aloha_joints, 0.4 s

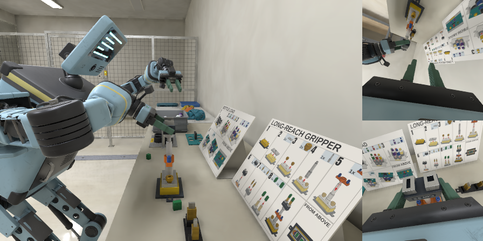R joints 129 34 -83 129 -137 91 85, 538 -77 237, 84 13 -52, 15 -99 0, 76. L joints 152 58 -90 105 -54 56 -16, 532 165 368, 36 -74 -57, 90 44 0, 31. Torso joints 324. Base. Camera 632 -780 407, -8 98 -20, 100 8 1
[2.648, 1.018, -1.573, 1.826, -0.948, 0.980, -0.272, 0.29, 2.256, 0.586, -1.443, 2.260, -2.391, 1.585, 1.484, 0.69, 0.324, 0.000, 0.000, 0.000]

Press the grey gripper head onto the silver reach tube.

[2.648, 1.018, -1.573, 1.827, -0.948, 0.980, -0.272, 0.29, 2.244, 0.585, -1.453, 2.265, -2.410, 1.586, 1.489, 0.60, 0.324, 0.000, 0.000, 0.000]
